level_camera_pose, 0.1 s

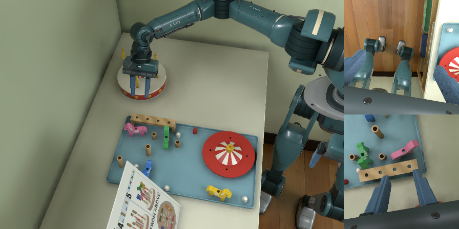R -117 919 742, -8 91 -42, -98 -1 18, 37. L 420 809 392, 0 100 0, -91 0 40, 110. Base. Camera 1870, -1 82 58, 100 1 0
R471730436492591458402499518037 L605702348500600500409500540110 B500500500

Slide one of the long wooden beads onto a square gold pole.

R474735420492591458402500518037
